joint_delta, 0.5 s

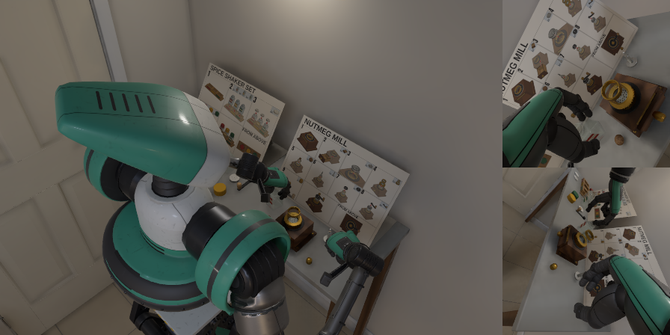R joints -17 30 12 129 64 -77 -63, 353 -230 1034, 29 -1 -96, 32 94 9, 27, tips 15 26 124, 24 68 126, 6 68 125, -10 40 66, -21 39 60. L joints 45 42 -71 122 22 -79 46, 406 70 1018, 6 19 -98, -92 40 2, 37, tips 15 -21 125, 23 -72 126, 6 -73 125, -10 -41 66, -21 -39 60. Torso joints 436. Base. Camera -301 -532 2051, 51 51 -70, 70 -71 -1

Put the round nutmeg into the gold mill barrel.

R499499499499499501499501i500500500m500500500r500500500l500501500 L464403448411344331682501t500500500i500500500m500500500r500501499l500500500 T501 B500500500
